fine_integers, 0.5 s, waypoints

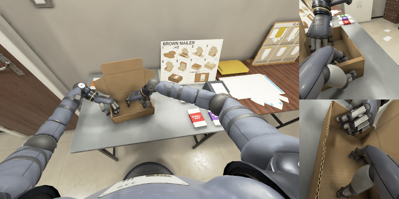R 522 34 16, 2 0 -100, 23 97 0, 89, tips 14 -3 125, 22 99 125, 3 102 124, -13 100 122, -27 98 106. L 455 177 42, -54 -21 -82, -13 98 -16, 8, tips 21 -41 121, 21 -62 123, 4 -65 123, -12 -65 122, -27 -76 110. Base. Head -6 54. Camera 116 -8 629, 59 -6 -81, -11 -99 0
52197,3371,1594,3637,31049,-5,8869,1384,-327,12492,2151,9867,12541,259,10217,12407,-1264,9968,12151,-2738,9800,10562,45492,17725,4185,1027,-25420,2596,771,2082,-4101,12132,2102,-6218,12344,413,-6526,12323,-1216,-6483,12158,-2748,-7583,10954,0,0,0,-1063,9413

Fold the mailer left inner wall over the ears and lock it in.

52200,3088,488,3592,31222,-282,8732,1531,-424,12484,2086,9831,12572,448,9918,12529,-1261,9977,12146,-2762,9937,10486,45322,17512,2327,1361,-24777,2937,13,1720,-5050,11811,2100,-6060,12338,428,-6662,12402,-1214,-6461,12145,-2741,-7620,10951,8,-1,5,-1035,9405
